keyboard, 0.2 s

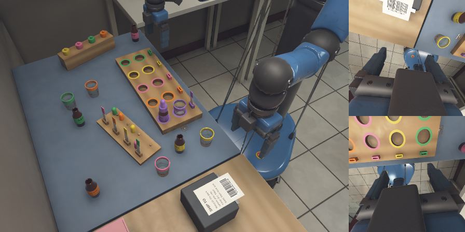R -67 647 922, 0 100 0, -57 0 82, 94. L 198 612 425, 0 100 0, -57 0 82, 94. Base. Camera 792, 0 77 63, 100 0 0

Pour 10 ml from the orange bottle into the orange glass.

B 25 -17 -1.8
